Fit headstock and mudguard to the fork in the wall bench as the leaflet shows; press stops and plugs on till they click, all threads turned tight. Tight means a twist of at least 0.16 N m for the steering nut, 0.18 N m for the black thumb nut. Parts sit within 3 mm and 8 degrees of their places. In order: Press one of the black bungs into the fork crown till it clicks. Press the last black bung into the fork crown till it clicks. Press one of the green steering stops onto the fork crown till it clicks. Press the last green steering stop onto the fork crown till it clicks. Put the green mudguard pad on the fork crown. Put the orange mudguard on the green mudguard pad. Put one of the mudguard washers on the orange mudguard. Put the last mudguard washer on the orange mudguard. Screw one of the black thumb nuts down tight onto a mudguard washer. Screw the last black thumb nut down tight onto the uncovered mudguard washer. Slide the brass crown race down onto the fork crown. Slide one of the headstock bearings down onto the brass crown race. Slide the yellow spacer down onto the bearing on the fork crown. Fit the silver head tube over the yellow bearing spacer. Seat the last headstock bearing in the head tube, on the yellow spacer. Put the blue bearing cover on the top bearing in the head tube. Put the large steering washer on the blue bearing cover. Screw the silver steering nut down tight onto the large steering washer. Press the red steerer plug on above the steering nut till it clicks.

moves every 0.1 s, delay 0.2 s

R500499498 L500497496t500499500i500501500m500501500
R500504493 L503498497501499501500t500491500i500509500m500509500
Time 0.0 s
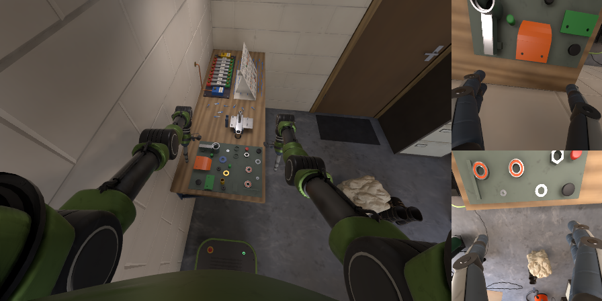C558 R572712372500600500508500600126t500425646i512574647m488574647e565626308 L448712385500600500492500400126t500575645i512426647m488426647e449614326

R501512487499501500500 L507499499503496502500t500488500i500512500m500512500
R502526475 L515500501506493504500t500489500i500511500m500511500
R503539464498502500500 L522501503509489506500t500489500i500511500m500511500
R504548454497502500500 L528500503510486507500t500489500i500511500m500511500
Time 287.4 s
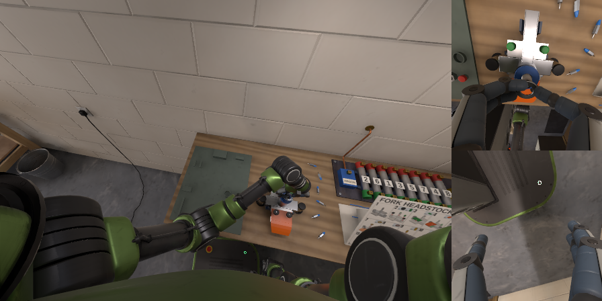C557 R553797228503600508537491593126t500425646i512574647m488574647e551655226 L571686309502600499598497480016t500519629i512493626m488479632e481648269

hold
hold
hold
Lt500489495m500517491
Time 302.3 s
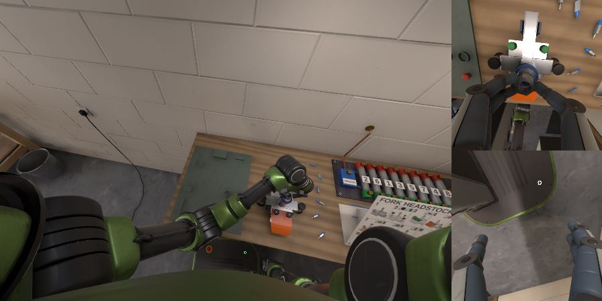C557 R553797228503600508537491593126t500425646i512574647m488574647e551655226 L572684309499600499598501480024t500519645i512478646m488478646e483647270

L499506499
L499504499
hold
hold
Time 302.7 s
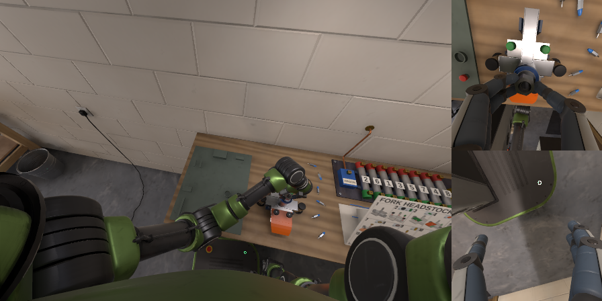C557 R553797228503600508537491593126t500425646i512574647m488574647e551655226 L572687309499600499598501480024t500519645i512478646m488478646e483648270

hold
L493499500500495499500t500493498i500505498m500507498
L488500499501489499500t500498499i500502499m500502499
L482500490501484499500t500501500i500499500m500499500
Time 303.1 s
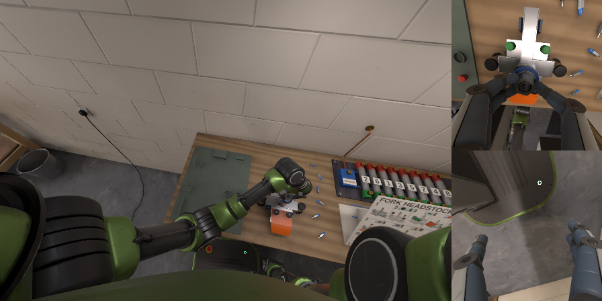C557 R553797228503600508537491593126t500425646i512574647m488574647e551655226 L572687309499600499598501480024t500519645i512479646m488479646e482648270

L478500482501482500500t500500499i500496501m500496501
L472501480500482500500t500499499i500495501m500494501
L468501486500484500500t500498498i500494500m500494500
L468501501500488500500t500500499i500495500m500495500
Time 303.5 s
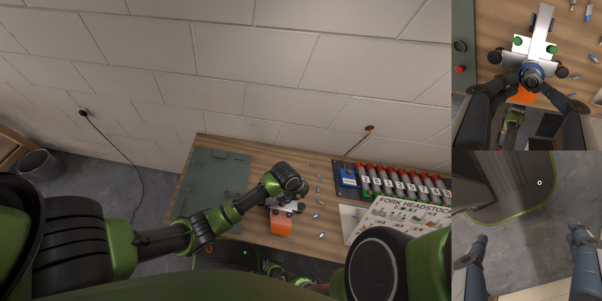C557 R553797228503600508537491593126t500425646i512574647m488574647e550655226 L568687306500600500600500495034t500529646i512478646m488478646e477650266

L473501515
L486500527
L500500532
L516501527t500504500i500499500m500499500
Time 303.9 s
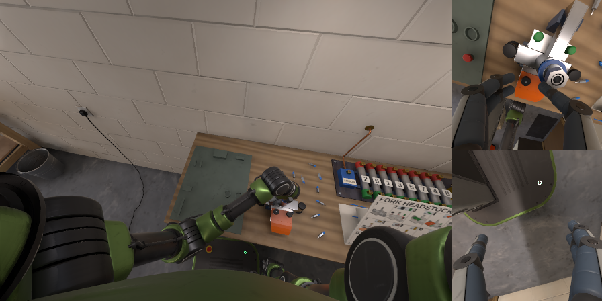C557 R554797229503600508537491593126t500425646i512574647m488574647e552656227 L560688306500600500600500507037t500527645i512473646m488473646e471653263

L527501515t500507501
L530500498t500509502
L527500482t500511502
L515500470t500511502
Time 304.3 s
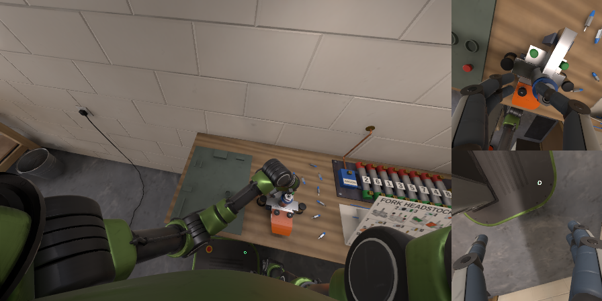C558 R554797228504600508537491593126t500425646i512574647m488574647e552655226 L564688313500600500600500508034t500523643i512472646m488472646e474651265

L501500464t500508501
L484500472t500501501
L473499484t500498500
L470500501t500495500
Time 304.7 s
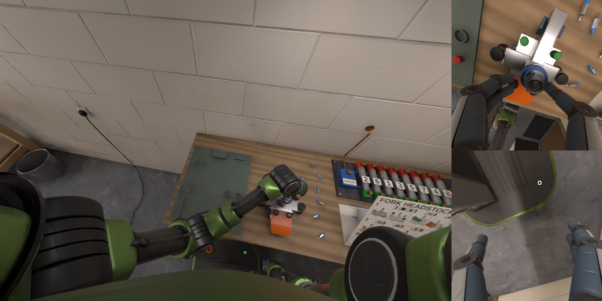C557 R553797228503600508537491593126t500425646i512574647m488574647e550655226 L567688306500600500600500508049t500537646i512472646m488472646e476651265

L474500516t500494500
L485500527t500491499
L498500536t500490499
L514500533t500497500
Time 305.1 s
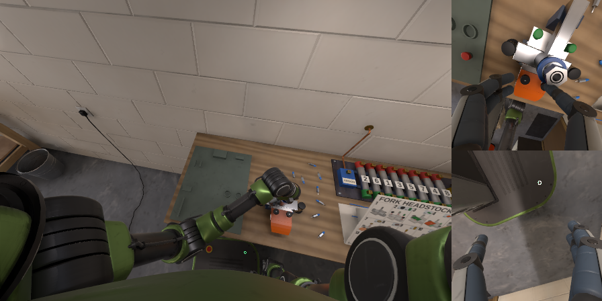C557 R553797229503600509537491593126t500425646i512574647m488574647e551656227 L560688305500600499600500506046t500535646i512472646m488472646e470653263

L527502520
L530501501t500506501
L528501484t500509502
L515500470t500511502
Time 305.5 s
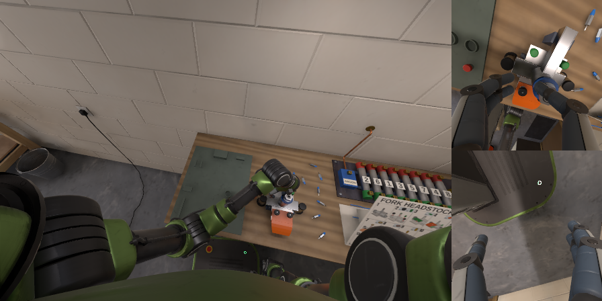C557 R554797228504600508537491593126t500425646i512574647m488574647e552655226 L563688312500600500600500507032t500521644i512472646m488472646e475652265

L502500463t500511502
L484500467t500503500
L473499482
L470500501t500496499
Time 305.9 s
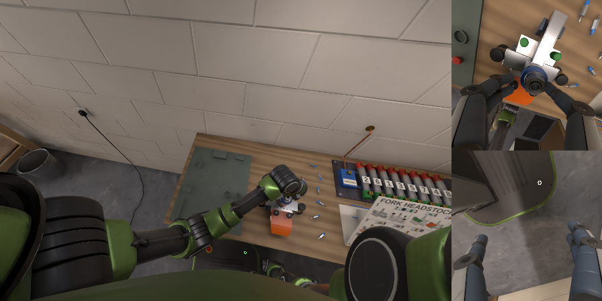C558 R553797228503600508537491593126t500425646i512574647m488574647e550655225 L568688307500600500600500509046t500535646i512472646m488472646e476651264

L473501516t500494499
L486501528t500492499
L499500536t500492499
L516500530
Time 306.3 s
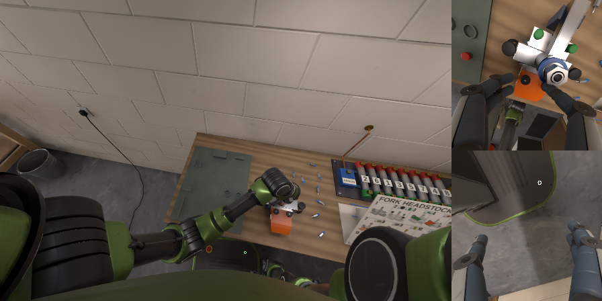C557 R553797229503600508537491593126t500425646i512574647m488574647e551655227 L561688304500600499600500507047t500536646i512472646m488472646e470653263

L527501518t500504501
L530501500t500506502
L527500483t500509502
L515500470t500511502
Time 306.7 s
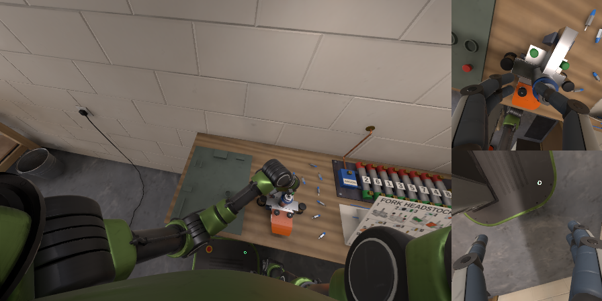C558 R554797228504600508537491593126t500425646i512574647m488574647e552655225 L564688313500600500600500508033t500521643i512472646m488472646e474651265

L502500462t500511502
L484500468
L473499482t500498500
L470500501t500495499
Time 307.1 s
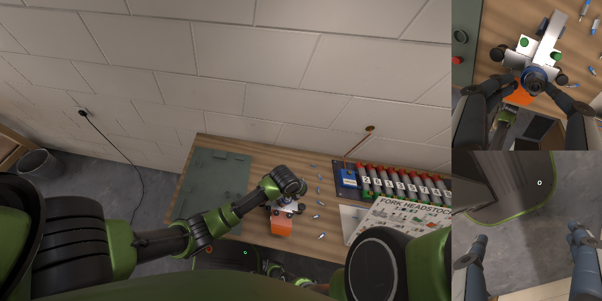C558 R553797228503600508537491593126t500425646i512574647m488574647e551655225 L568688307500600500600500509047t500536646i512472646m488472646e476651264

L474501516t500493499
L486501528t500492499
L499500536t500493499
L516500530
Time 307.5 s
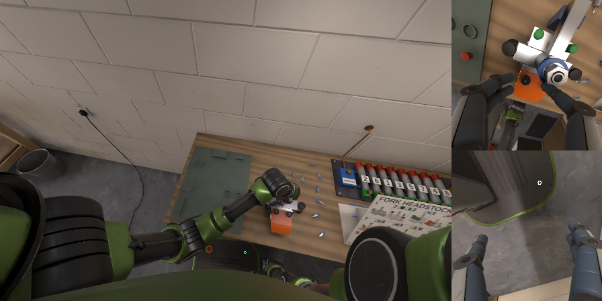C557 R553797229503600508537491593126t500425646i512574647m488574647e551656227 L560689305500600499600500507043t500531646i512472646m488472646e470653263

L527501517t500504501
L531501499t500506502
L529500485t500509502
L524500480t500511502
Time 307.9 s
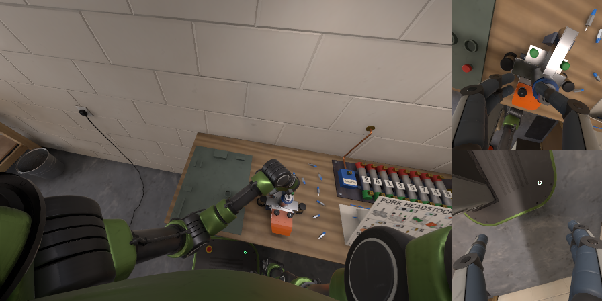C558 R554797228504600508537491593126t500425646i512574647m488574647e552655226 L564689313500600500600500508033t500521644i512472646m488472646e474652265

L520500481t500511502
hold
L506498496t500501500
Lt500497499
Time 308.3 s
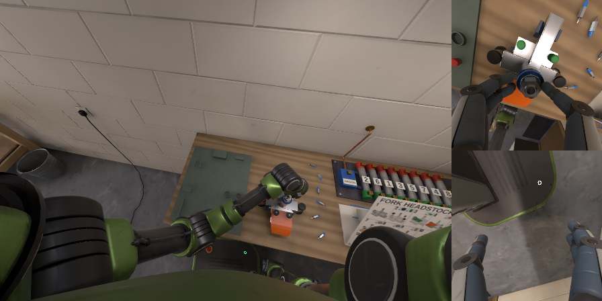C557 R553797228503600508537491593126t500425646i512574647m488574647e551655226 L570689309500600500600500508044t500533646i512472646m488472646e478650266

Lt500496499
hold
hold
Lt500496500i500503500m500504500
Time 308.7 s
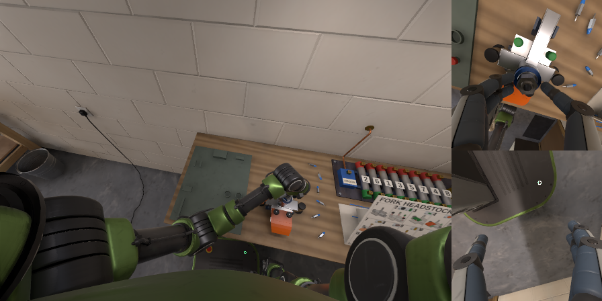C557 R553797228503600508537491593126t500425646i512574647m488574647e551655226 L572689309500600500600500508042t500531645i512472646m488472646e480649266

Lt500495500i500504500m500505500
hold
Lt500495500i500504500m500505500
Lt500495500i500504500m500504500
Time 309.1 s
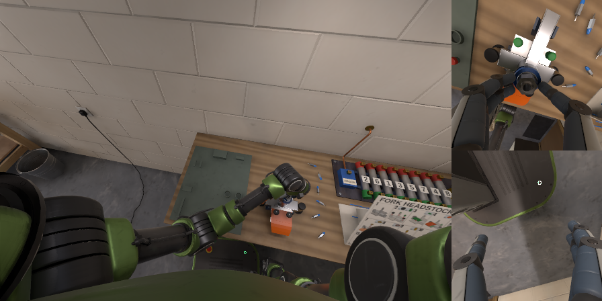C557 R553797229503600508537491593126t500425646i512574647m488574647e551655226 L572689309500600500600500508035t500527645i512474646m488475646e480649267

Lt500495500m500504500
Lt500501500i500504500m500504500
Li500504501m500504501
Lm500504501
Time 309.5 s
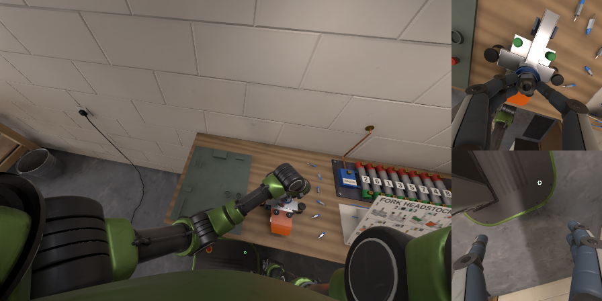C557 R553797228503600508537491593126t500425646i512574647m488574647e551655226 L572689309500600500600500508028t500524646i512478646m488479646e480649267

Li500504500m500505500
Lt500498499i500501499m500502499
Lt500491498i500505498m500506498
Lt500485495i500510496m500510496
Lt500482494i500513496m500513495
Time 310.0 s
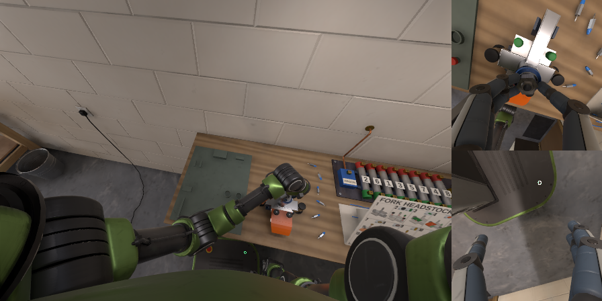C557 R553797228503600508537491593126t500425646i512574647m488574647e551655226 L572689309500600500600500508026t500525645i512481647m488483647e480649267

L499499500500501500500m500514495
L499499500500508500500t500483494i500514495m500514494
L499499500500515500500
L499499500500521500500t500482493i500515494m500515494
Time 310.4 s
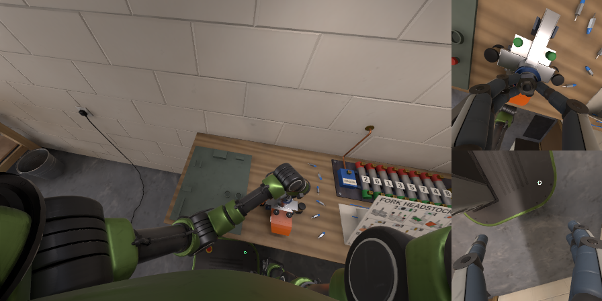C557 R553797228503600508537491593126t500425646i512574647m488574647e551655226 L571689309500600500600500508023t500522645i512482646m488484647e480649267

L499498500500523499500t500481493i500516494
L499498500500524499500t500480492i500517494m500516494
L499498500500525499500t500478491i500518493m500517493
L499498500500525500500
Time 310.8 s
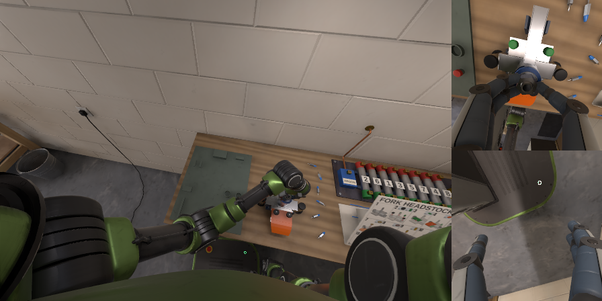C557 R553797229503600508537491593126t500425646i512574647m488574647e551655226 L571689309500600500600500490022t500522645i512482646m488484646e481649268

L499498500500526500500
L499498500500525500500
L499498500500526499500
L499498500500525499500
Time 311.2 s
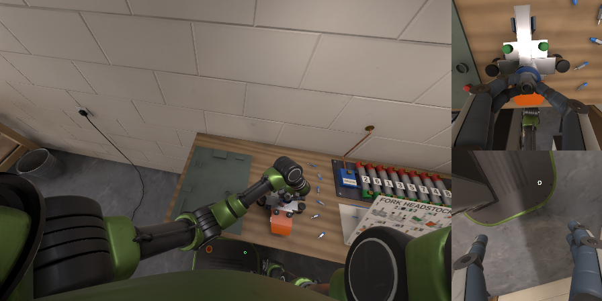C557 R553797228503600508537491593126t500425646i512574647m488574647e551655226 L571689309500600500592500462022t500522644i512482646m488484646e482647270

L500498500500525499500
L500498499500525500500
L500498499500525500500
L500498499500526500500
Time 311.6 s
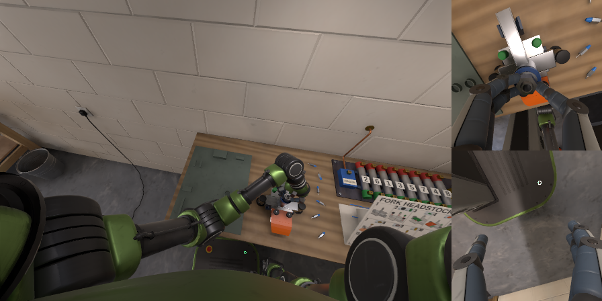C557 R553797228503600508537491593126t500425646i512574647m488574647e551655226 L571689309500600500579500439022t500522644i512482646m488484646e485646273

L500498499500526500500
L500498499500526500500
L499498499500525500500
L499498499499525500500
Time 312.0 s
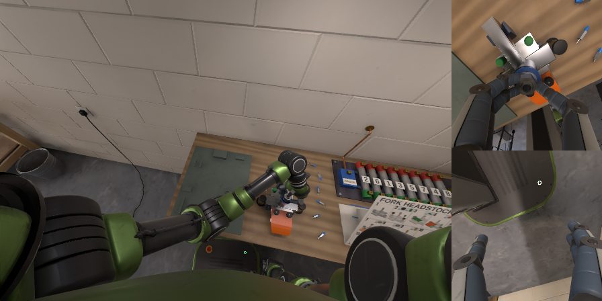C557 R553797228503600508537491593126t500425646i512574647m488574647e551655226 L571689309500600500563500422022t500522644i512482646m488484646e489643275

L500498499499524500500
L500498499500518500500
hold
hold
